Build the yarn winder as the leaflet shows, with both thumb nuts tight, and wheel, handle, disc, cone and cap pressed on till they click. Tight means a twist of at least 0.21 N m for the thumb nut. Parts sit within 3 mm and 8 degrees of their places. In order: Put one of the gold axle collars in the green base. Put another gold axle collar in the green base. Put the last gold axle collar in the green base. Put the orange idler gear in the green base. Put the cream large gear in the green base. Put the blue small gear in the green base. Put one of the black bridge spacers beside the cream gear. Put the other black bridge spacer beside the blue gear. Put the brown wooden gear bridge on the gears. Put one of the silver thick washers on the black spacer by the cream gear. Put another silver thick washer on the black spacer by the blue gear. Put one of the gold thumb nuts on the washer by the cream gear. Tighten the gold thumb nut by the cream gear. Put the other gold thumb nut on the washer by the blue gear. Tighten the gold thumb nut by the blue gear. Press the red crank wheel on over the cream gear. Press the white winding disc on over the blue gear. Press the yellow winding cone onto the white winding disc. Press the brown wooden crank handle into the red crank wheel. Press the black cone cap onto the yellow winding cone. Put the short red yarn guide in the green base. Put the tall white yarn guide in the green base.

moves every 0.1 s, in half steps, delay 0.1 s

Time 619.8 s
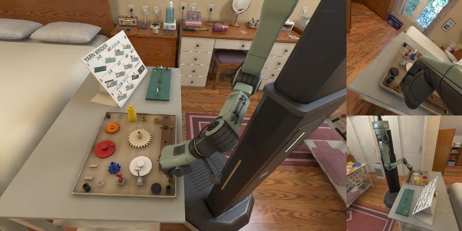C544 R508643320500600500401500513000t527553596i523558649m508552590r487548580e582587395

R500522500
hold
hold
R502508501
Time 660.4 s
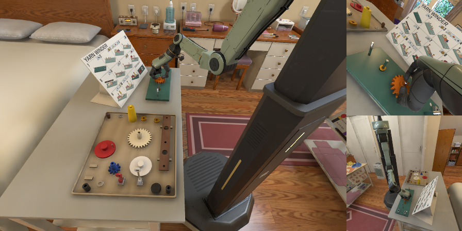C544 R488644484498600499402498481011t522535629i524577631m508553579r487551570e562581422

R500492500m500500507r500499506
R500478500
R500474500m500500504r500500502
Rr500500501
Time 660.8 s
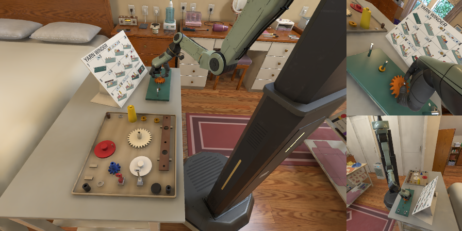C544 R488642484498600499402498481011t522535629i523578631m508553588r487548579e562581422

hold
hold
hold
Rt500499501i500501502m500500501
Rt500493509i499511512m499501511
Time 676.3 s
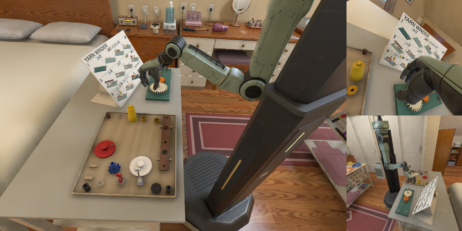C544 R479621428498600502418497557034t520529649i531583650m508583650r487548579e586587388

R470504398497492500500
R470506398497492500500
R473506397497492500500
R473508397497494497500
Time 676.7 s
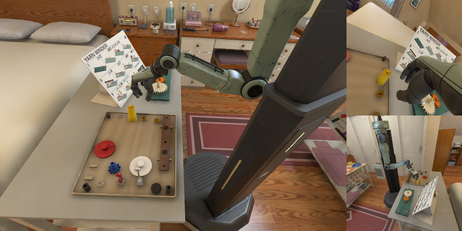C544 R473621406498600502415497553034t520529649i531583650m508583650r487548579e586587390

R470510398497494497500
R470510398497492500500
R470510398497492500500
R472512399498492499500
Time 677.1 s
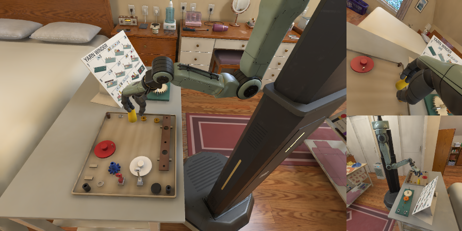C544 R467624383499600502413498549034t520529649i531583650m508583650r487548579e578587391

R472512399498492499500
R473514397497494500500
R472514399497494500500
R472514399498492499500
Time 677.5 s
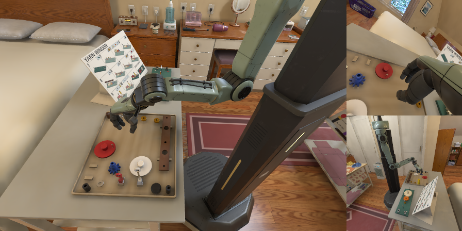C544 R460627360499600501410499544034t520529649i531583650m508583650r487548579e568586386

R472512402498492499500
R476512410497494500500
R478512423497494500500
R484510438
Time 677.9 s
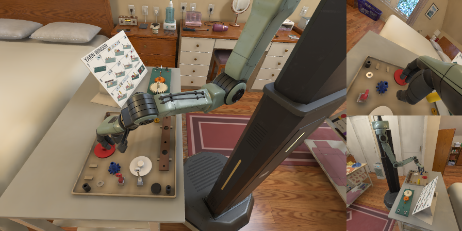C544 R455630339500600501408499540034t520529649i531583650m508583650r487548579e558584377

R489506457497496500500
R492504475
R498502490
hold
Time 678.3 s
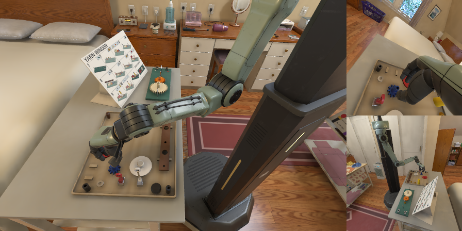C544 R452631330500600500407500538034t520529649i531583650m508583650r487548579e553582372

R500498500
hold
R500506500
R500516500
R502526501
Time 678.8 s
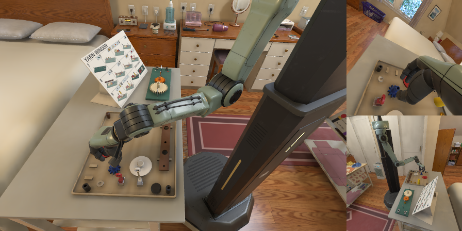C544 R452631330500600500407500538034t520529649i531583650m508583650r487548579e553582372

R502536501
R500540500
R500540500
R500534500
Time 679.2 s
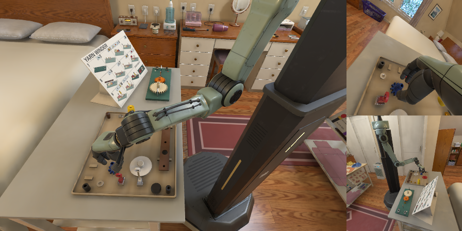C544 R452639330500600500407500538034t520529649i531583650m508583650r487548579e553582372

R500524500500500500500
R500512500
hold
hold
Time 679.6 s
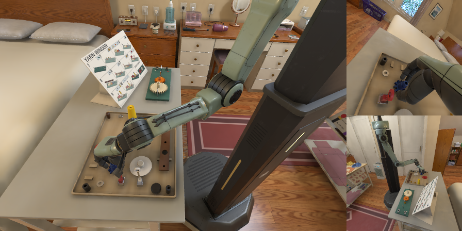C544 R452645330500600500407500538034t520529649i531583650m508583650r487548579e553582372

R500500500t500502500i500499500m500499500
Rt500505500i500496500m500496500
Rt500505500m500496500
Rt500505500i500496500m500496500
Rt500505500i500496500m500496500
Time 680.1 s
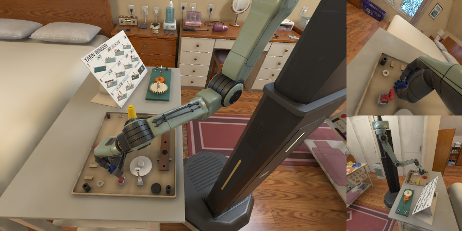C544 R452645330500600500407500538026t520534649i531579650m508580650r487548579e553582372

Rt500504500i500496500m500496500
Rt500505500i500496500m500496500
Rt500505500i500496500m500495500
Rt500505500i500496500m500495500
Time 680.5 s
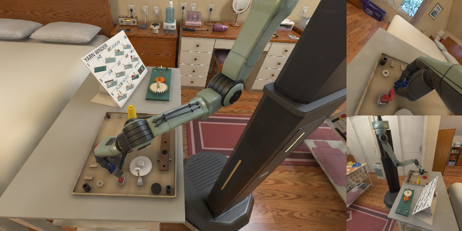C544 R452645330500600500407500538016t520539649i531575650m508575650r487548579e553582372

Rt499500500i500495500m501500500
Rt500502499i499500500m500499500
Rt500508497i499498499m500497498
Rt501514496i499497499m499494498r500500497
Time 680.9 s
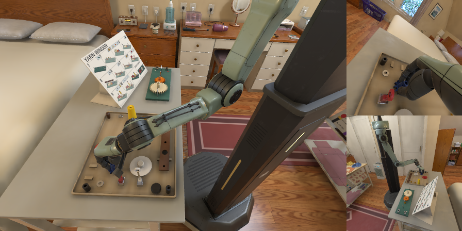C544 R452645330500600500407500538014t520540649i531572650m508574650r487548579e553582372

Rt501512497i499495499r500500496
Ri499495498m500494498
R502494501r500500497
R500486500r500500497
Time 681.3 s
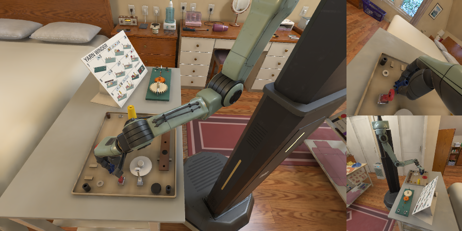C544 R452645330500600500407500538012t520542649i530573650m508573650r487548575e553582372

R500478500r500500497
R500472500r500501497
R500472500r500501497
R500476500
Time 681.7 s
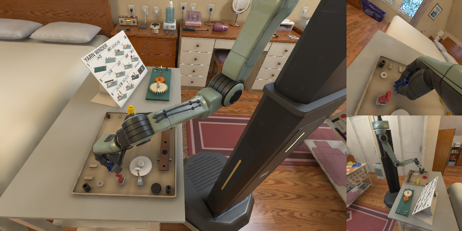C544 R452639330500600500407500538012t520542649i530573649m508573650r487549572e553582372

R500484500t500510497r500501497
hold
hold
Rr500502499
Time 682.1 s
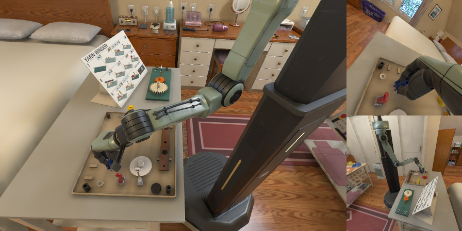C544 R452637330500600500407500538012t520542649i530573649m508573650r487550568e553582372

R502498501
R502484510
R505470522
R510466545
R515466564t500511497
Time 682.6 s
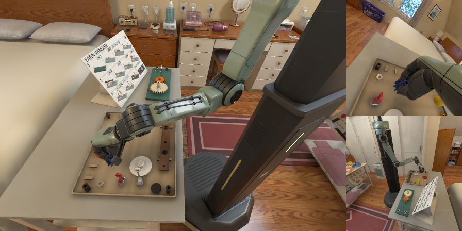C544 R453632334500600500407500537012t520542649i530573649m508573650r487552568e554582373

R519466581
R522470593500502500500t500512496i500494499m500493497
R524474600t501514495i499494498m499492496
R522476602503502500500i499493498
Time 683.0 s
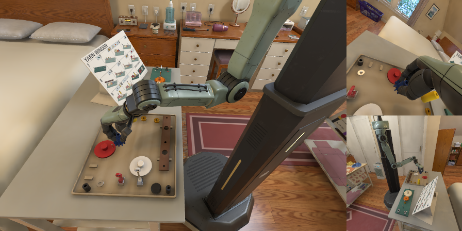C544 R458625353500600499408500538011t520542649i531572650m508573650r487552568e562585382

R522478602
R522480602
R522484602
R524486603502502501500
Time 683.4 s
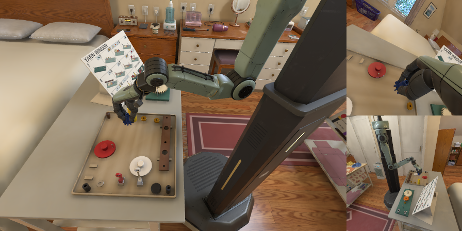C544 R463620375500600500408500538011t520543648i531572650m507572649r487552568e571587388

R524486603
R524486603503502500500
R522488602
R521488603
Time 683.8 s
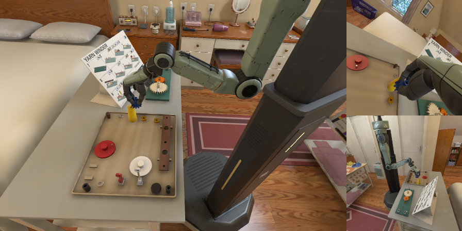C544 R468617398499600500408499539011t520543648i531572650m507572649r487552568e579587391

R523490604502502501500
R524492603
R524492603503502500500
R523494604
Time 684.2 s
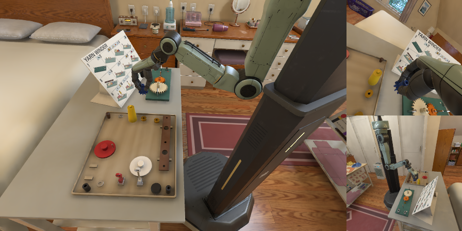C544 R474615424499600500408499540011t520543648i531572650m507572649r487552568e581587390

R523496604503502500500
R524496603
R524498603
R523500604t500514496m500493497
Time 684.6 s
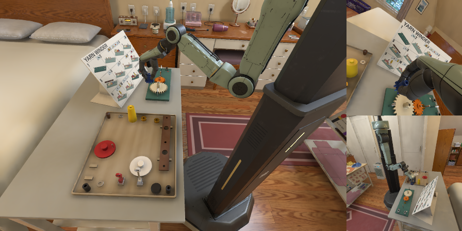C544 R479614445499600501409498541011t520543648i531572650m507572649r487552568e577587392

R523504604503502500500
R522504602
R522506602
R524512603502502501500
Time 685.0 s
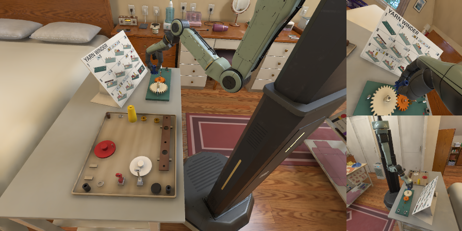C544 R484615468498600501409498541011t520542649i531572650m507573649r487552568e571586399

R524518600
R522524593503502500500
R519532578
R514538558
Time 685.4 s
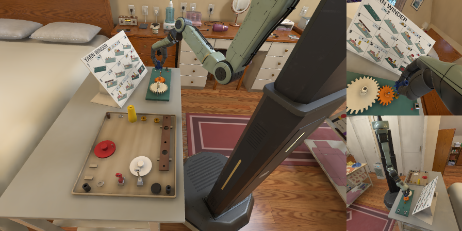C544 R489620489498600501409498542011t520542649i531572650m507573649r487552568e566584410

R506536534
R501532514
R500520503
R501506498500502500500t499511496i499495498m501494498
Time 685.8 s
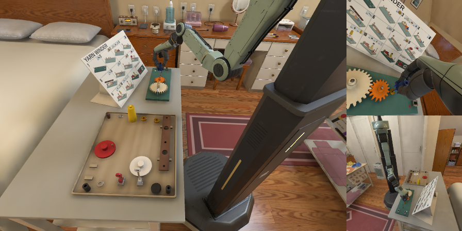C544 R490627496498600502409498542011t520542649i531572650m507573649r487552568e565583415

Rt499509497m501495498
hold
Ri499496499
R498502499500508500500
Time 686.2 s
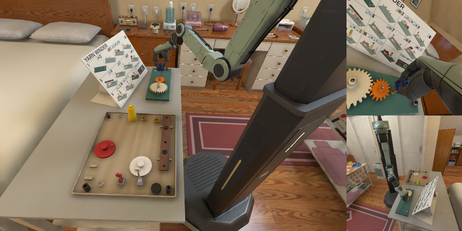C544 R490628496498600501410498543011t519542648i531572649m508573650r487552568e565583414

R500504500500516500500
R500506500500514500500
R500506500500508500500
R500508500
